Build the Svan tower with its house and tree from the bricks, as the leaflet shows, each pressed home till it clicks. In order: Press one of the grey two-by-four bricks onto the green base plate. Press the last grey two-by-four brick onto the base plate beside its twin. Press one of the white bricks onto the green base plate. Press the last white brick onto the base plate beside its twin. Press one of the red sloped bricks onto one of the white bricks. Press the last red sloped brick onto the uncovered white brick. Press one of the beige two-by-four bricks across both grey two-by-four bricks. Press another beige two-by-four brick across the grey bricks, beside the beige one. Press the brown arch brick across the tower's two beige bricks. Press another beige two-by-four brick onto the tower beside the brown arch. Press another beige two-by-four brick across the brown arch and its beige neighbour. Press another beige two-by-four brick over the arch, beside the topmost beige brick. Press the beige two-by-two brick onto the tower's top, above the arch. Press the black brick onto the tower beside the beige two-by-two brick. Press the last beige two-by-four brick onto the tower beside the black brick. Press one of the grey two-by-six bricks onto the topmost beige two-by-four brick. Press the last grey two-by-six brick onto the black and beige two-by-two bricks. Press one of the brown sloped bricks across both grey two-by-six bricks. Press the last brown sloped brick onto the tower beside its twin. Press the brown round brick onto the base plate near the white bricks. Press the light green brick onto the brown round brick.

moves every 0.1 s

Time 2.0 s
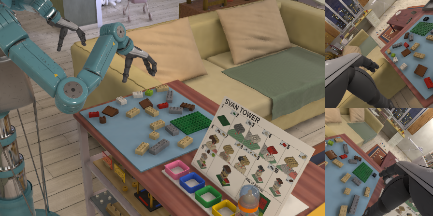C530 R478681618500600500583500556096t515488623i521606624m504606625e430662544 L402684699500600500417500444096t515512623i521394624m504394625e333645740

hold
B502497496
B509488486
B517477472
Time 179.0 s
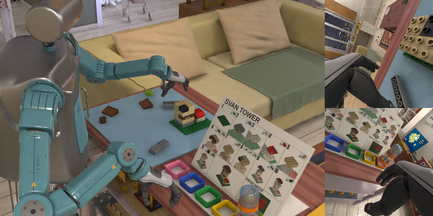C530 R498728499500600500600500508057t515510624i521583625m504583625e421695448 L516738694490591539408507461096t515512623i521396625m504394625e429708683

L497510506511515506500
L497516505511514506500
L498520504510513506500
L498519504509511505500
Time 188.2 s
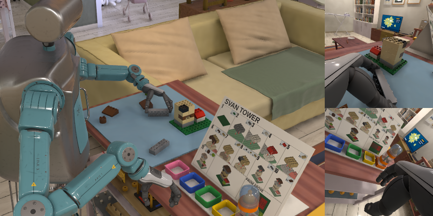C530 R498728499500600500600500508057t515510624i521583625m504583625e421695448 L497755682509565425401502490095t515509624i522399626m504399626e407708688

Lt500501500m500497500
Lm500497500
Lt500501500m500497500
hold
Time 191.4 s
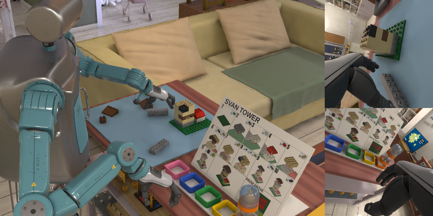C530 R498728499500600500600500508057t515510624i521583625m504583625e421695448 L498748677496588546400501490096t515512623i521395624m504394625e412704691

L501503494519500503500
L501503494519500502500
L500503495518500502500
L500502496516500502500
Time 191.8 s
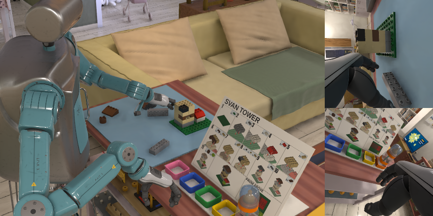C530 R498728499500600500600500508057t515510624i521583625m504583625e421695448 L498749676493573568400500490096t515512623i521395624m504394625e417710685

L501502496513500502500
L501502497509500501500
L500501498506500501500
hold
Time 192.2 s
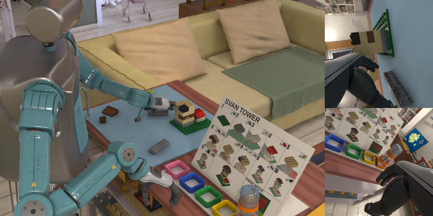C530 R498728499500600500600500508057t515510624i521583625m504583625e421695448 L498749675492564577400500490096t515512623i521395624m504394625e420713681

hold
hold
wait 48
L498503506498502499500
L496506511496503499500
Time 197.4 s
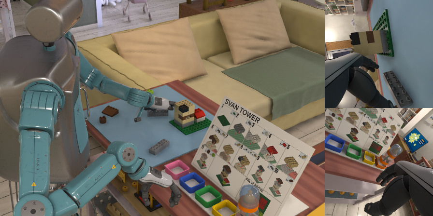C530 R498728499500600500600500508057t515510624i521583625m504583625e421695448 L498750676493564576400500491096t515512623i521395624m504394625e419712682

L496513512496503500500e490491512
L497519510e493495507
L499519507499501500500
L499515504
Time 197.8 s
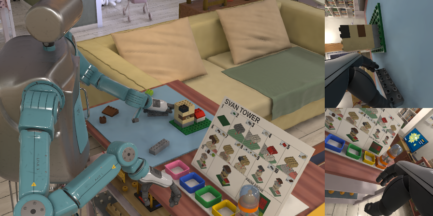C530 R498728499500600500600500508057t515510624i521583625m504583625e421695448 L497756680496567574400500494096t515512623i521395624m504394625e416710685

L499509501
L500503500
hold
hold
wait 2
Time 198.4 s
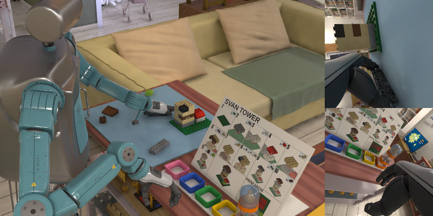C530 R498728499500600500600500508057t515510624i521583625m504583625e421695448 L497758680496567574400500494096t515512623i521395624m504394625e416711685

Lt500494501i500505501m500502500
Lt500490501i500508501m500508500
Li500507501m500511500
Lt500498500i500501500m500506500
Lt500493501i500504501m500501500
Lt500481502i499513502m500505501
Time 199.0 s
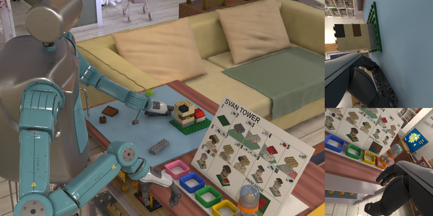C530 R498728499500600500600500508057t515510624i521583625m504583625e421695448 L497758680496567574400500494093t516507624i521399625m504399625e416711685

Lt500470502i499520503m500509501
Lt501469502i499521503m500511501
Lt501471501i499520502
Lt501469500i499522502
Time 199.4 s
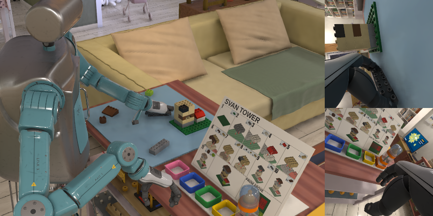C530 R498728499500600500600500508057t515510624i521583625m504583625e421695448 L497758681496567574400500494090t515504624i521400625m504399625e416711685

Lt501465500i499524502m500512500
hold
Lt501466500
Lt501467500i500523502
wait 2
L500497501497500500500
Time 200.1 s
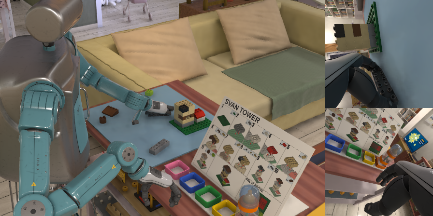C530 R498728499500600500600500508057t515510624i521583625m504583625e421695448 L497758680496568573400500494090t515504624i521400625m504399625e416711685

L500493501494500499500
L500493501490500499500
L500495501486500499500
L500496502483500499500
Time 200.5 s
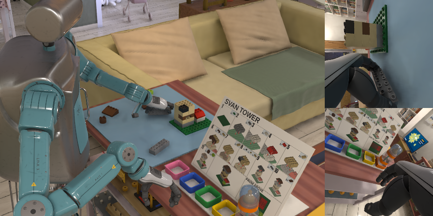C530 R498728499500600500600500508057t515510624i521583625m504583625e421695448 L497756681497579561400500494090t515504624i521400625m504399625e414707688

L500497502482500499500
L500497502481500498500t500468500i499522502
L499498502480500498500
L499498502481500499500
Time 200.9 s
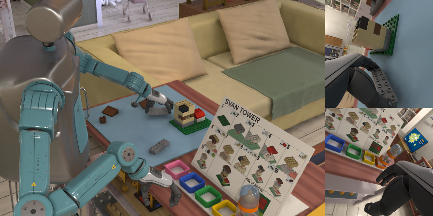C530 R498728499500600500600500508057t515510624i521583625m504583625e421695448 L497756680498593537400500494090t515504624i521400625m504399625e410700694

L500498502481500499500
L500499503481500498500
L500499503480500498500
L500499502480500499500t502469500m500511500e495478512
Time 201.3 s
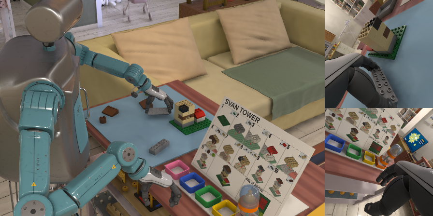C530 R498728499500600500600500508057t515510624i521583625m504583625e421695448 L497755680500600510400500494090t515504624i521400625m504399625e406693699

L500499502481500499500
L499499503481500499500
L499500503480500499500
L500500503480499498500t501470501i499521502
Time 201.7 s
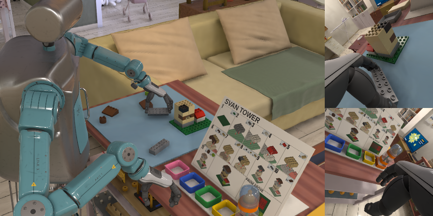C530 R498728499500600500600500508057t515510624i521583625m504583625e421695448 L497755680501598482400500495090t515504624i521400625m504399625e405685703

L500500502481499498500
L499501502481500499500t501471501m500510500
L500501502481500499500i500520502
L501504502482500499500
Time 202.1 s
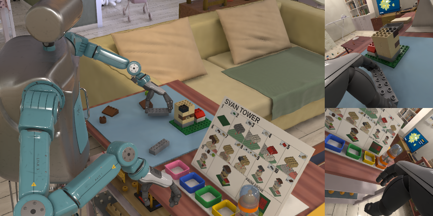C530 R498728499500600500600500508057t515510624i521583625m504583625e421695448 L497755680503590456400500494090t515505624i521400625m504400625e405684703

L500508501484500499500
L500508500487500499500
L499506500491500499500
L500503500495500499500
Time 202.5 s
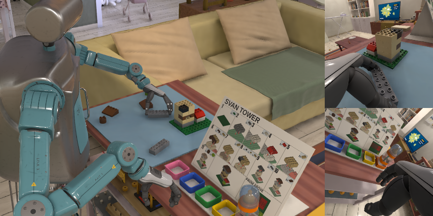C530 R498728499500600500600500508057t515510624i521583625m504583625e421695448 L497758680504581441400500494090t515505624i521400625m504399625e405693699

hold
L500500500
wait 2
Lt501483502i499512502m500506501
Lt500497500i500502500m500501500
